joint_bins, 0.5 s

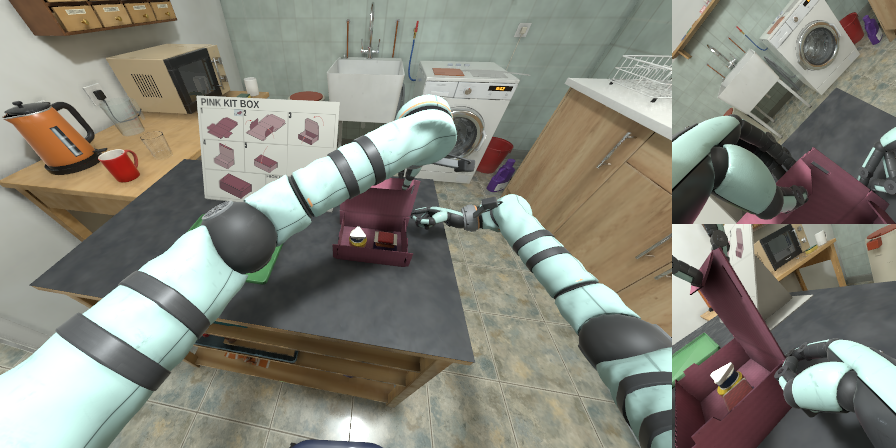R joints 57 43 -24 57 144 -87 29, 611 -178 46, -47 81 -34, 88 44 -16, 0, tips 28 66 79, 24 92 102, 4 33 54. L joints 101 6 -48 57 63 -100 86, 646 -134 168, 12 -2 -99, -98 13 -12, 13, tips 12 -26 104, 18 -52 105, 3 -52 105. Torso joints 157. Base. Head 2 31. Camera 210 2 471, 70 4 -71, 4 -100 -1

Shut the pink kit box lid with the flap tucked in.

128 128 128 128 128 128 128 0 128 128 128 128 128 128 128 128 128 128 128 128 127 128 128 127 0 129 122 126 128 131 127 129 129 127 128 128 128 128 128 128
